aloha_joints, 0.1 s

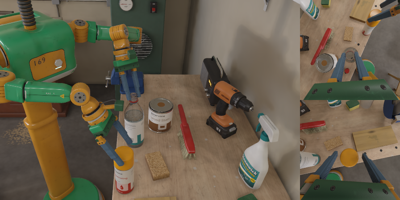R joints 96 13 -103 67 85 -53 -151, 534 -6 1067, 45 26 -85, 50 -87 0, 80. L joints 73 57 -54 125 -105 96 46, 395 170 1120, 42 -11 -90, -27 -96 -1, 29. Torso joints 913. Camera 944 -365 1665, -53 61 -59, 74 67 3
[1.281, 0.990, -0.937, 2.186, -1.827, 1.684, 0.799, 0.36, 1.674, 0.234, -1.798, 1.171, 1.491, -0.921, -2.644, 1.00, 0.913]

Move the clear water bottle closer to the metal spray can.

[1.285, 0.980, -0.939, 2.183, -1.820, 1.692, 0.807, 0.70, 1.675, 0.236, -1.798, 1.174, 1.490, -0.921, -2.642, 1.00, 0.913]
